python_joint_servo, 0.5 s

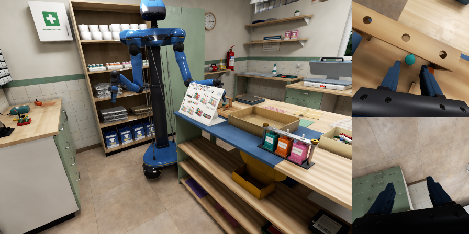R joints 46 -3 134 0 -112 34, 327 -471 181, 22 -23 -95, 96 20 18, 69. L joints 29 14 89 -29 -100 -98, 417 527 71, -22 43 -87, 89 45 0, 43. Torso joints 796. Base. Camera 1827 -383 555, -89 27 -36, 31 95 -5
right.servo_j([0.804, -0.053, 2.332, -0.001, -1.952, 0.588])
right.gripper.move(0.069)
left.servo_j([0.508, 0.242, 1.548, -0.513, -1.743, -1.719])
left.gripper.move(0.043)
torso.move(0.796)
base.move(0.000, 0.000, 0.000)

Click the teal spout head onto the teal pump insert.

left.servo_j([0.519, 0.238, 1.529, -0.509, -1.713, -1.717])
